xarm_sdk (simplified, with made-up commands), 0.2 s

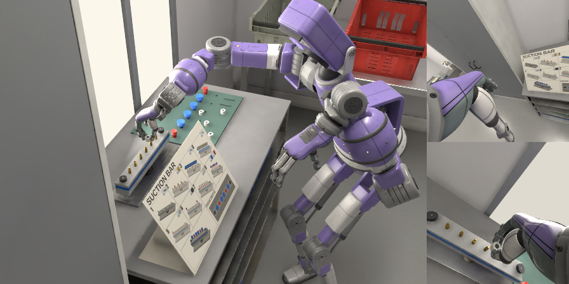R 658 -247 939, -1 0 -100, 72 -70 -1, 13, tips 15 33 124, 23 62 125, 6 60 125, -10 43 56. L 434 388 1221, 0 0 -100, -100 0 0, 96, tips 15 12 123, 21 -106 124, 4 -106 125, -13 -107 122. Base. Camera 953 1166 2033, -28 -73 -62, -93 36 0
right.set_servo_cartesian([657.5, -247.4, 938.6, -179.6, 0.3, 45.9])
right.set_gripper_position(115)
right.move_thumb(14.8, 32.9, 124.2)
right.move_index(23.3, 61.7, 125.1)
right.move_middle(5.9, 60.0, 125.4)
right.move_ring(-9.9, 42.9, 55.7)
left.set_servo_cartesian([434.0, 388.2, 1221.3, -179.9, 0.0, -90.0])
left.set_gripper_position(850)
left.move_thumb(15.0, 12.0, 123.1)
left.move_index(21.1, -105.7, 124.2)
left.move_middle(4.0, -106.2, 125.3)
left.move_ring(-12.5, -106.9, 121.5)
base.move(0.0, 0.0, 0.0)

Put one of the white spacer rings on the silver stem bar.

right.set_servo_cartesian([698.7, -212.9, 939.3, -179.9, -0.1, 52.4])
right.set_gripper_position(0)
right.move_thumb(15.2, 44.1, 121.1)
right.move_index(22.6, 56.7, 123.5)
right.move_middle(6.3, 54.3, 122.6)
right.move_ring(-9.9, 42.6, 55.7)
left.set_servo_cartesian([433.8, 388.1, 1221.2, -180.0, 0.0, -90.0])
